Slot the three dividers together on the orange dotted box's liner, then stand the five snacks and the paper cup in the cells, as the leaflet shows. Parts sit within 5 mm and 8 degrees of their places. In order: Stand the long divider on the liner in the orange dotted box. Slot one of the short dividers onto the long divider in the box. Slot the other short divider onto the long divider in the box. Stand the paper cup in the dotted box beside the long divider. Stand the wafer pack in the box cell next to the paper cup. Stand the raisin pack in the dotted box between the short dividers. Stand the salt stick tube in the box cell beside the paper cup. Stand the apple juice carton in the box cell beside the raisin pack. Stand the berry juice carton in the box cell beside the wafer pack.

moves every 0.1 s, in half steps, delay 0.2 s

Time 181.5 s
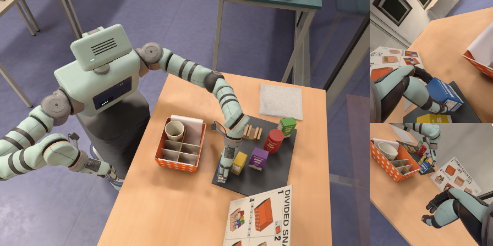C554 R427706342500600500598500481014t513526604i517553605m504553605e336689344 L529731360500600500523500597058t513499605i517430605m503428606e524708451

Lt501489500i500508500m500505500
Li500509500
hold
hold
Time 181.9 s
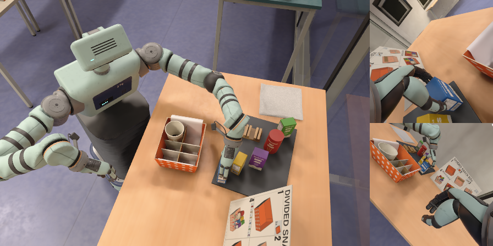C554 R427706342500600500598500481014t513526604i517553605m504553605e336689344 L529731360500600500523500597054t512496605i518430605m503429605e524709451

L497478503
L497456503
L486434504500492500500
L472420505502480501500
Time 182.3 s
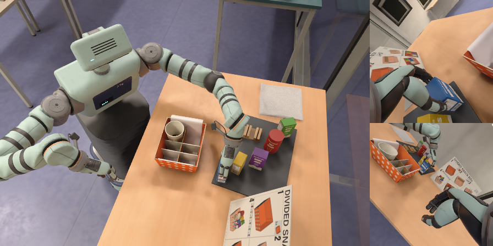C554 R427706342500600500598500481014t513526604i517553605m504553605e336689344 L529729360500600500523500597053t513496605i518431605m504430605e524708451

L459422504502472501500
L452430503502468501500
L449434503503464500500
L448434505503464500500
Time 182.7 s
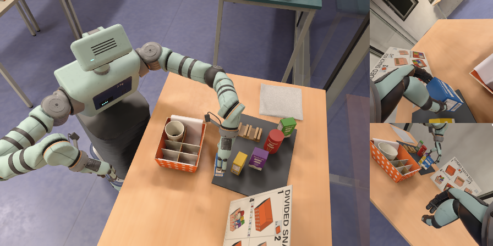C554 R427705342500600500598500481014t513526604i517553605m504553605e336689344 L523714360500600501510499599053t513497605i518431605m504430605e524699450

L448434505502464501500
L448436505502464501500
L451440508502466501500
L452446509502466501500
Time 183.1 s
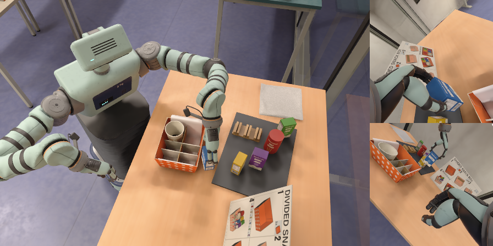C554 R427706342500600500598500481014t513526604i517553605m504553605e336689344 L512701361499600502483498598053t513497605i518431605m504430605e522687449

L456458514503464503500
L457466518503464503500
L459476523502464501500
L461486527502464501500
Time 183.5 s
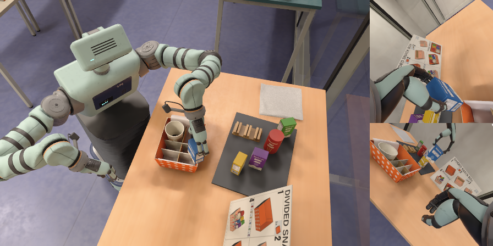C554 R427706342500600500598500481014t513526604i517553605m504553605e336689344 L502690362497600503457496590053t513497605i518431605m504430605e517674446

L467496532502464501500
L470506535502464501500
L473516540503464503500
L475526544503464503500
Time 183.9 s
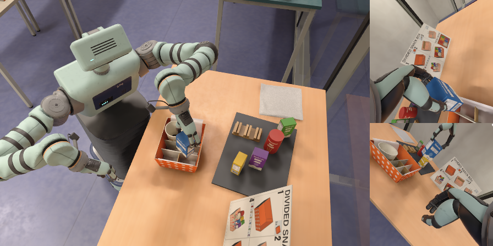C554 R427706342500600500598500481014t513526604i517553605m504553605e336689344 L493687367495600504434494575053t513497605i518431605m504430605e513665447

L476536548502464501500
L479542551502466501500
L481544552503466503500
L481542550502466504500
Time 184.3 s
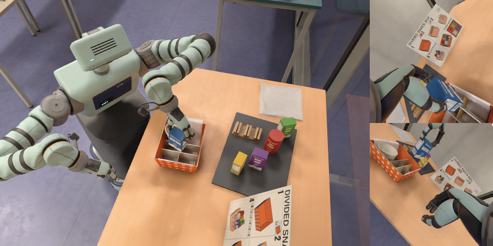C554 R427706342500600500598500481014t513526604i517553605m504553605e336689344 L487694376494600503416493554053t513497605i518431605m504430605e511658451

L483534541503472503500
L488526532503478503500
L492518522502484501500
L494510516502490501500
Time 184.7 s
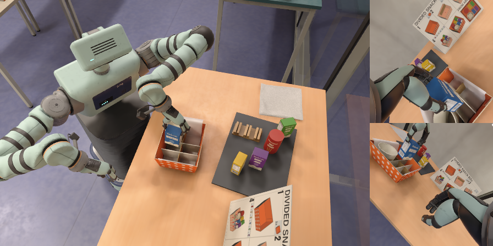C554 R427706342500600500598500481014t513526604i517553605m504553605e336689344 L483704386491600502406491532053t513497605i518431605m504430605e509653454

L498502509
hold
L500498503
hold
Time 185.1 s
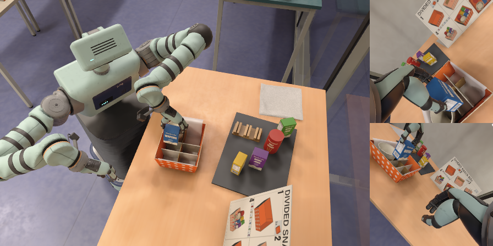C554 R427706342500600500598500481014t513526604i517553605m504553605e336689344 L482707389490599502403490524053t513497605i518431605m504430605e508652454

hold
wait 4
L502512504
L502530504499500502500t499489500e505510494
L503540503
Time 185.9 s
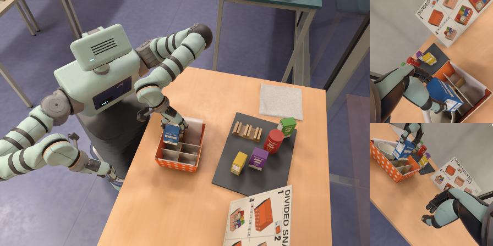C554 R427706342500600500598500481014t513526604i517553605m504553605e336689344 L482707389490599502403490524053t513497605i518431605m504430605e508652454

L502542504
R500498503 L500536503
L500528503
L496524505498500496500
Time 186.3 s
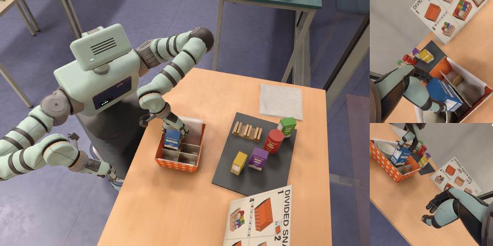C554 R427706342500600500598500481014t513526604i517553605m504553605e336689344 L482717389490599502403489524053t512496605i518431605m504430605e509655452

L493524505497500492500
L488526505496500489500
L488530505496498486500t502489500m500504499
L492534503498500490500e477498475
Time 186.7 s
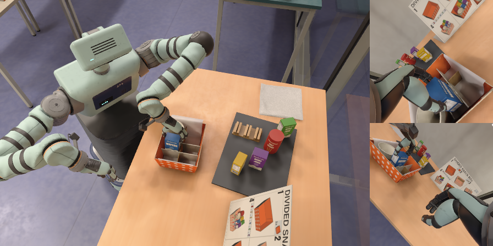C554 R427706342500600500598500481014t513526604i517553605m504553605e336689344 L481723389494600501403494524053t512496605i518431605m504430605e509656449

L497534503
L500524503
L500514503t500492500i500505500m500503500
Lt500497500i500502500m500501500
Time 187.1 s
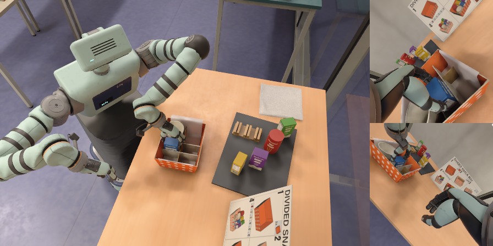C554 R427706342500600500598500481014t513526604i517553605m504553605e336689344 L480731389499600500403499524053t513497605i518431605m504431605e505656445

Lt500501500i500499500m500499500
Lt500501500i500499500m500499500
L500498503t500501500i500498500m500498500
Lt500502500i500498500m500497500
Lt500504500i500496500m500496500
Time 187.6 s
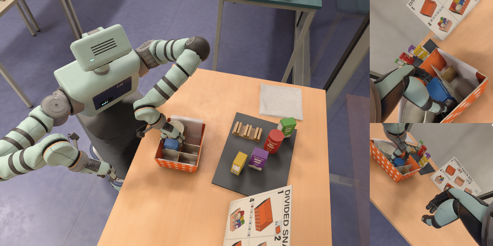C554 R427706342500600500598500481014t513526604i517553605m504553605e336689344 L480732389499600500403499524056t513499605i518430605m503430605e505657444

Lt500503500
Lt500499500i500497500m500497500
Li500496500m500496500
hold
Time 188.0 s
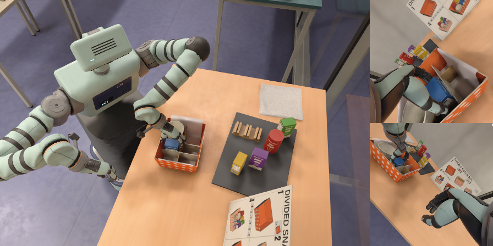C554 R427706342500600500598500481014t513526604i517553605m504553605e336689344 L480732389499600500403499524064t513502605i518426605m503426605e505658444

hold
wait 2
L502496504
hold
L502498501
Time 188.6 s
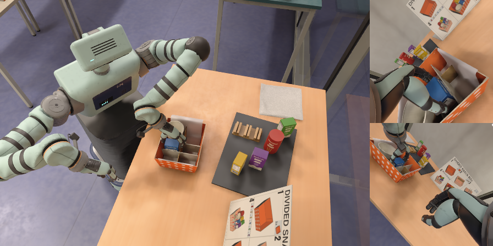C554 R427706342500600500598500481014t513526604i517553605m504553605e336689344 L480732390499600500403499524065t513500605i518422606m503422605e505658444

hold
hold
L499476504
L503456503
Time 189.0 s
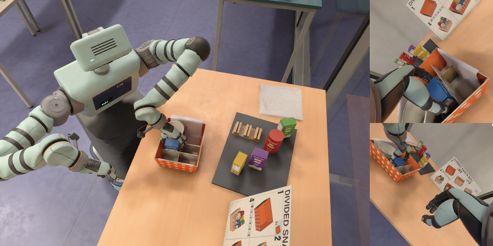C554 R427706342500600500598500481014t513526604i517553605m504553605e336689344 L480732389499600500403499524065t513500605i518422606m503422605e505658444

L522442496498502499500
L545440488498506499500t500498500i500502500m500503500
L572462481500510500500t500495500i500504500m500505500
L595486474500512500500i500504500m500505500
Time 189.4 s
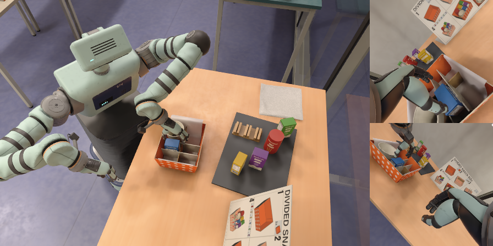C554 R427706342500600500598500481014t513526604i517553605m504553605e336689344 L484723388500600499403500525065t513500605i518422606m503422605e506654448

L602498472500514500500t499496500i500504500m500504500
L603500470500516497500t500497500i500502500m500501500
L602500472500514497500t500487500i500508500m500504500
L602500472498514499500t500498500i500502500m500501500
